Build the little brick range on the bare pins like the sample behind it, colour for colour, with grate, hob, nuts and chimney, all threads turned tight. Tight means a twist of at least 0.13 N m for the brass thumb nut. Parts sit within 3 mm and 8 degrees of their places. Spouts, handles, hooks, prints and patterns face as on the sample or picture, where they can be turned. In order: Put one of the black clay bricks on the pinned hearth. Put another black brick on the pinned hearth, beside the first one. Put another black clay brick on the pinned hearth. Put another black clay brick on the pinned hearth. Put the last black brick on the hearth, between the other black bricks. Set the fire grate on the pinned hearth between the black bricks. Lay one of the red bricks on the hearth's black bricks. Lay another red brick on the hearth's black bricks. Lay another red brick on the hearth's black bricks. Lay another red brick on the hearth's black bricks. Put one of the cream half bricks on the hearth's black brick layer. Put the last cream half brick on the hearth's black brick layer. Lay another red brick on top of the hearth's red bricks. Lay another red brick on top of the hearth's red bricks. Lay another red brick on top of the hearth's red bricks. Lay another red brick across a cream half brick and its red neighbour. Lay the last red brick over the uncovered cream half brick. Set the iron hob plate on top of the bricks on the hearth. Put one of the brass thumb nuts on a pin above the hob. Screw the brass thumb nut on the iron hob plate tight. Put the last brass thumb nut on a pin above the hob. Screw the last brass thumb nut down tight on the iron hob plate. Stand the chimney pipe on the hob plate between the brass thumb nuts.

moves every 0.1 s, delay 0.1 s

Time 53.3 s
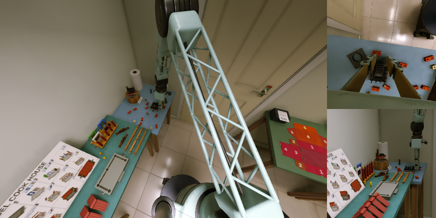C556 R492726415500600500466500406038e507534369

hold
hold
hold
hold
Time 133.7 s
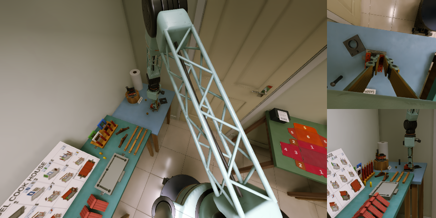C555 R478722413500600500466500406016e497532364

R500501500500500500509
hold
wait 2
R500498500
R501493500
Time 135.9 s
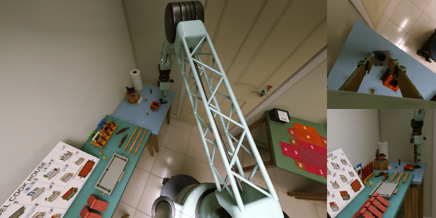C555 R498722441500600500509500400055e515542374

R499510499
R500514499
R500514500
R500510501
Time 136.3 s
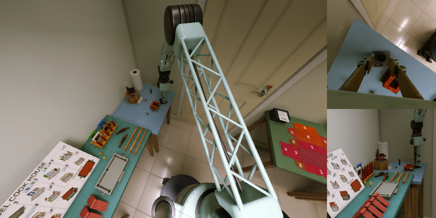C555 R498726440501600500509499400055e514545375

R500507500500500500479
R500503500
hold
hold
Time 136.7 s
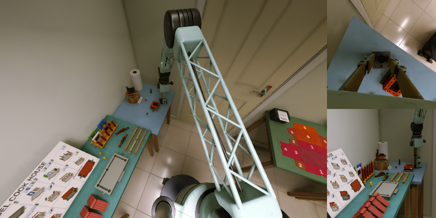C556 R498729441501600499509499400052e514547376

hold
hold
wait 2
R500498500
R500490500
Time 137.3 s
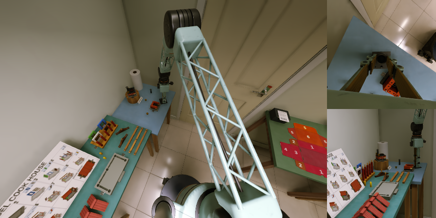C556 R498729440501600499509499400042e514547376

R499479499
R495464495500504500500
R489455490500510500500
R478461479499518500500
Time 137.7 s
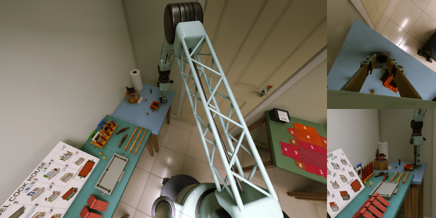C556 R497719439500600501505501400041e513536371

R469475470499526500500
R463490464499530500500
R464497464499529500500
R472503473498522500500
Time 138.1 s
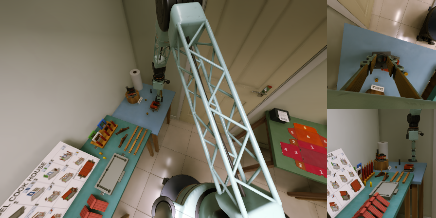C555 R484710427500600502469502405041e503526364

R482507483498514501500
R492506493498507501500
R498504498
hold
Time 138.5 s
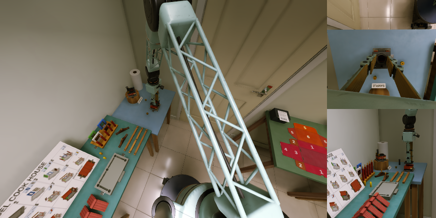C555 R478712420501600500452500413041e499527363

hold
hold
R500504499
R500510499
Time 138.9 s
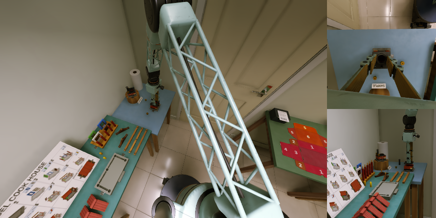C556 R478713421500600500452500412041e499528363

R500513500
R500512500
R500506500
hold
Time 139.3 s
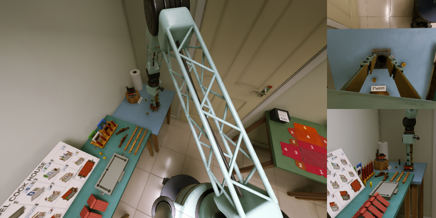C556 R478718420500600500452500412042e499531365

hold
hold
R500500500500500500510
R500500500500500500509
hold
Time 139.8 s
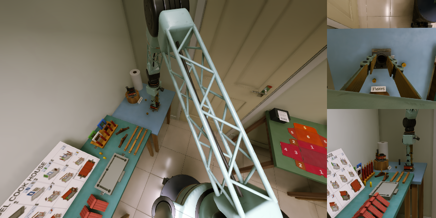C556 R478718420500600500452500412048e499531365

hold
hold
R500499500
R500495500
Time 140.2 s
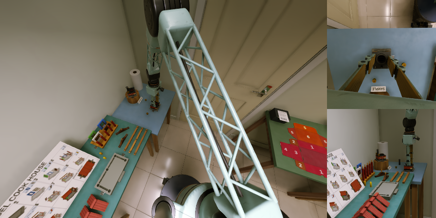C556 R478718420500600500452500412051e499531365

R499489500
R496485503500497500482
R489485509500491500500
R480490516500483500500
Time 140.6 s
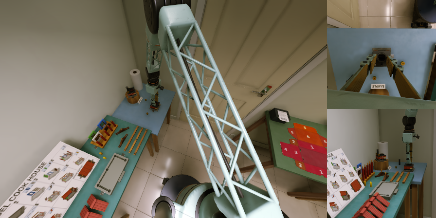C555 R476712422500600500457500410033e498528363

R469496523500474500500
R461500529500467500500
R457503533500464500500
R459508530500466500500
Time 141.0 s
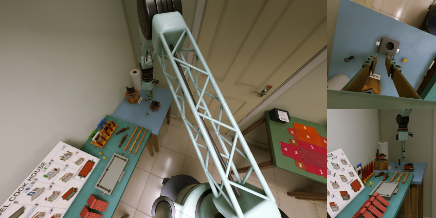C555 R461711433501600499499499400033e491537364

R467517526501472501500
R476523519502479502500
R486521511502488502500
R494515505502495502500
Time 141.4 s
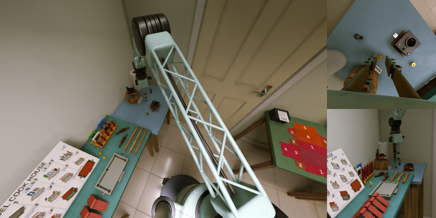C556 R450719441501600498530497405033e485551367

R499508502
R501505500502500501500
hold
hold
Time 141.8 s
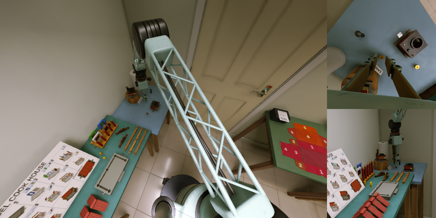C555 R450721441500600500532500405033e485552367

hold
R500505500
R500509500
R500514500
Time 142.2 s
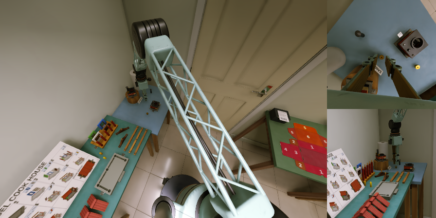C555 R450723441500600500531500405033e485553367

R500514500
R500511501
R500507500500500500479
hold
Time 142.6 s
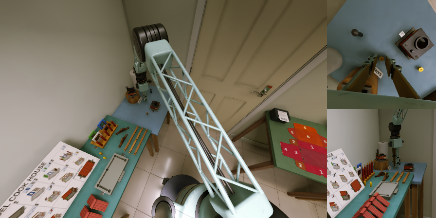C556 R450728441500600500531499405031e484557368

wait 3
R500500500500500500491
hold
hold
R501498500
R503490499500498500500
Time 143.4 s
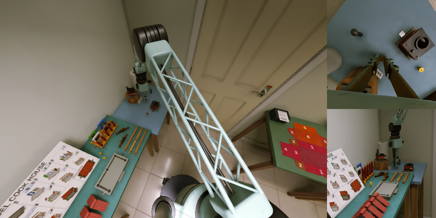C556 R450728441500600500531500405019e484557368

R507479497500494500500
R517464491500485500500
R529457484499475500500
R540465479499467500500
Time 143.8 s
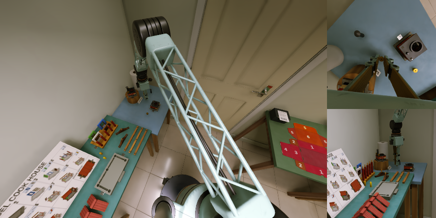C556 R455718439500600501545501411019e489542365

R543481477498465499500
R534496482498472499500
R522501488498482498500
R510504494498491498500
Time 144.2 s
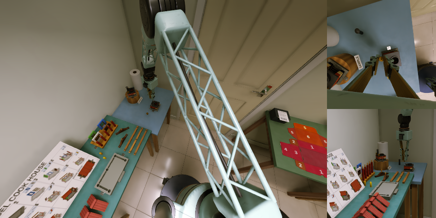C555 R470710431498600502578502438019e497531364

R503504498
R500502500
hold
hold
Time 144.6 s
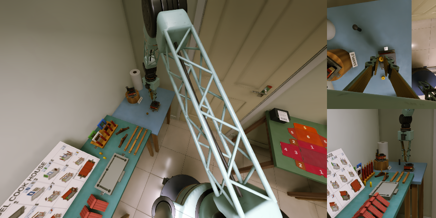C556 R472711430500600500581500442019e497532364

hold
R501501500
R501503501
R500506501
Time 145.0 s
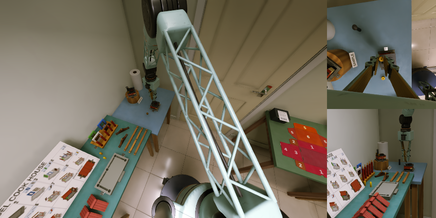C555 R472712430500600500581500442019e497532365

R500507500
R500505499
R500502500
hold
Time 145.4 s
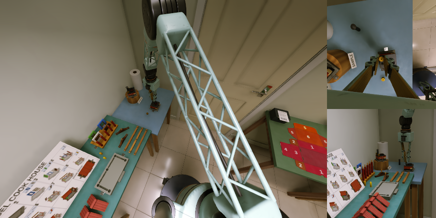C555 R472714430500600500581500442019e497534365

hold
R500501500
R500502500
R500502500
R500502500
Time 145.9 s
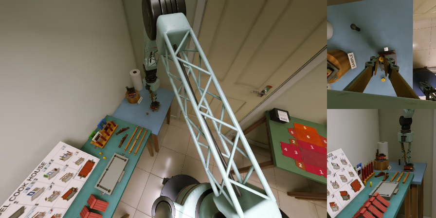C556 R472715430500600500581500442019e497534365

R500501501500504500500
R500501501500511500500
R500501501500521500500
R500501501500529500500
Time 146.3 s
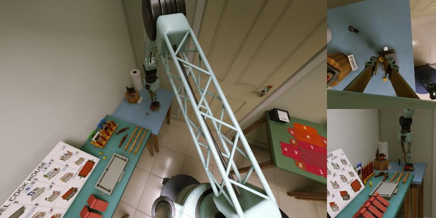C555 R472715430500600500572500430019e497535366

R500501501500535500500
R500501501500538500500
R500501501500539500500
R500501501500539500500
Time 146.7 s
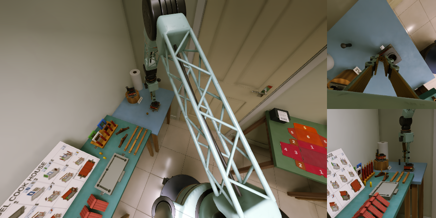C555 R472715430500600500527500404019e497535366

R500501501500539500500
R500501501500538500500
R500501501500537500500
R500501501500534500500
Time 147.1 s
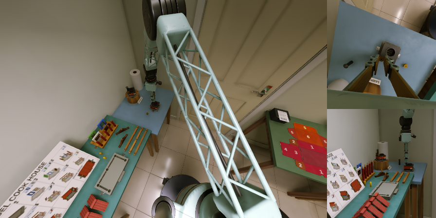C555 R472715430500600500473500404019e497535366

R500501501500526500500
R500501501500517500500
R500501501500508500500
hold
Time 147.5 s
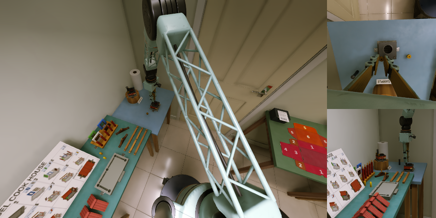C555 R472715430500600500448500414019e497535366

hold
R500501501500500500510
R500501501500500500506
hold
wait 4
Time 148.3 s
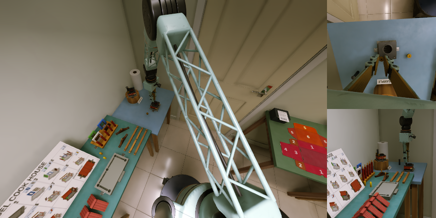C556 R472715430500600500448500414026e497535366

hold
hold
R497500499
R496500498
R501500495
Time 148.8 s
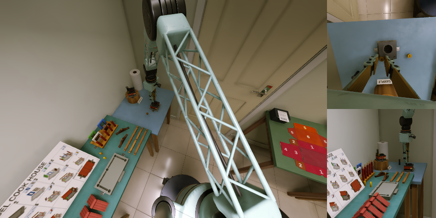C556 R471715430500600500448500414025e496535365

R508500493
R512500493
R511500498
R505500503
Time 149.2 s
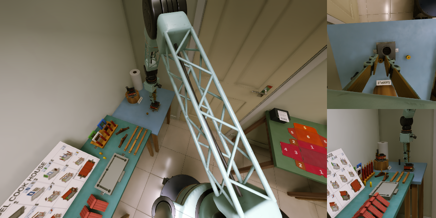C555 R474715428500600500448500414026e498533365

R498500508
R490501510
R485501512
R485500509
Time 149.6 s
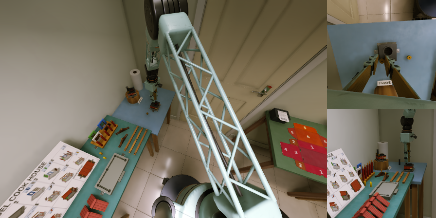C555 R472715430500600499448499414026e497536366

R488500504
R495500497
R502500492501500500500
R510500490
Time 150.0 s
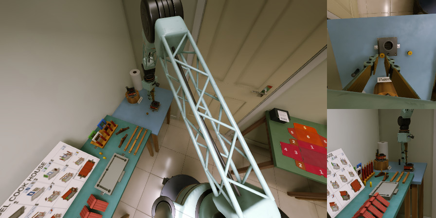C556 R469715431500600499448500414025e495536365

R515500490
R516500492
R512500497
R505500503
